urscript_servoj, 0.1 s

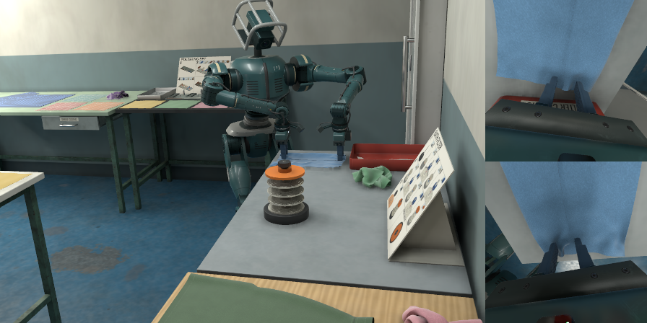R joints 91 18 -107 97 98 -71 17, 396 -9 25, -14 8 -99, 85 -50 -16, 33. L joints 92 30 -110 75 99 -81 -78, 521 201 24, -13 8 -99, -85 51 15, 34. Torso joints 322. Base. Camera 2468 -714 712, -92 23 -31, 26 96 -6
servoj([1.5858, 0.3082, -1.8638, 1.6878, 1.7135, -1.2335, 0.2881]) # right
rq_move(178) # right
servoj([1.6039, 0.5245, -1.9197, 1.3133, 1.7197, -1.4084, -1.3551]) # left
rq_move(176) # left
set_torso([0.322])
set_base([0.000, 0.000, 0.0000])

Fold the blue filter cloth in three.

servoj([1.6263, 0.2880, -1.8934, 1.7241, 1.6337, -1.2394, 0.3664]) # right
rq_move(162) # right
servoj([1.6100, 0.5703, -1.9006, 1.3780, 1.6815, -1.3279, -1.3292]) # left
rq_move(162) # left
set_base([0.000, 0.000, -0.0001])
